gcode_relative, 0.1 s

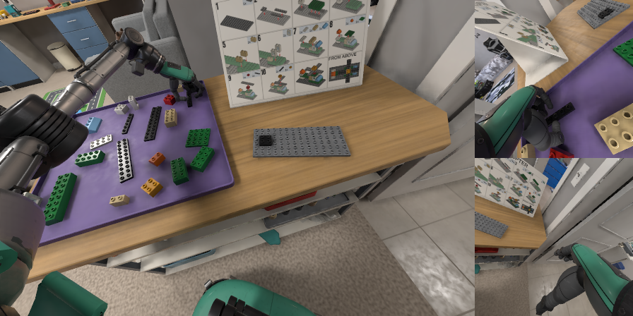R 390 -303 278, 0 0 -100, 100 -1 0, 96, tips 15 -12 123, 21 106 124, 4 106 125, -13 107 122, -28 104 102. L 670 418 0, 0 1 -100, -54 84 1, 15, tips 17 -26 107, 17 -68 107, 7 -44 74, -10 -41 66, -21 -39 60. Base. Camera 233 32 348, 53 30 -79, 34 -93 -13

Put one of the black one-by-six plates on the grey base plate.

T2 G91 G1 X0.0 Y0.0 Z0.0 A0.0 B0.0 C0.0 S11.1
T2 M100 (thumb) 0.0 -2.6 0.0
T2 M100 (index) 0.1 2.6 0.4
